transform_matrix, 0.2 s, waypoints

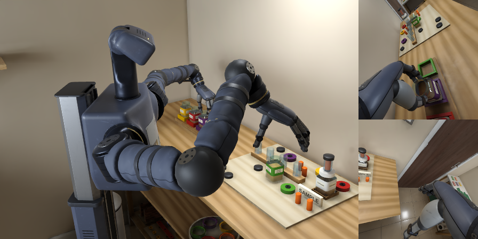R 487 -148 390, 0 0 -100, 100 0 0, 96, tips 15 -12 123, 21 106 124, 4 106 125, -13 107 122, -28 104 102. L 232 751 119, 0 0 -100, -73 68 0, 39, tips 15 -18 124, 24 -72 125, 6 -72 125, -10 -43 56, -22 -42 51. Base. Camera 360 -1087 857, -13 91 -39, 99 12 -5
right matrix: 0.000 1.000 -0.001 0.487 1.000 0.000 0.000 -0.148 0.000 -0.001 -1.000 0.390; gripper: 0.096; thumb: 0.015 -0.012 0.123; index: 0.021 0.106 0.124; middle: 0.004 0.106 0.125; ring: -0.013 0.107 0.122; little: -0.028 0.104 0.102
left matrix: -0.678 -0.735 -0.005 0.232 -0.735 0.678 0.001 0.751 0.003 0.004 -1.000 0.119; gripper: 0.039; thumb: 0.015 -0.018 0.124; index: 0.024 -0.072 0.125; middle: 0.006 -0.072 0.125; ring: -0.010 -0.043 0.056; little: -0.022 -0.042 0.051
base: 0.000 0.000 0.000

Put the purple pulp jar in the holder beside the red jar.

right matrix: 0.000 1.000 0.000 0.487 1.000 0.000 0.000 -0.148 0.000 0.000 -1.000 0.390
left matrix: -0.667 -0.745 -0.002 0.232 -0.745 0.667 -0.001 0.751 0.002 0.000 -1.000 0.115; gripper: 0.025; thumb: 0.018 -0.048 0.116; index: 0.022 -0.058 0.122; middle: 0.006 -0.059 0.121; little: -0.021 -0.041 0.051
